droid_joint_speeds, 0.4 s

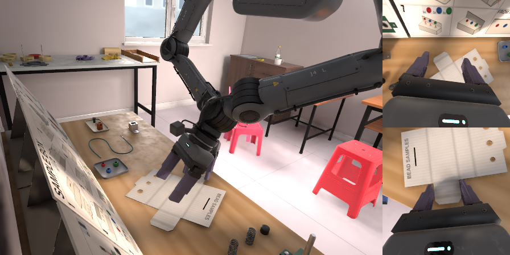R joints 14 25 -90 89 31 -46 -135, 323 -13 821, 58 22 -79, 35 -94 0, 64. L joints 49 30 -93 88 -21 -42 -88, 515 58 912, 51 -22 -83, -38 -93 1, 80. Torso joints 619. Base. Camera 861 403 1285, -70 -59 -41, -68 73 9

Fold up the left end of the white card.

[-0.07, -0.21, -0.03, -0.14, 0.35, -0.17, -0.01, 0.39, 0.01, 0.72, -0.31, 0.77, 0.44, 0.23, -0.59, 0.15, 0.000, 0.000, 0.000, 0.000]
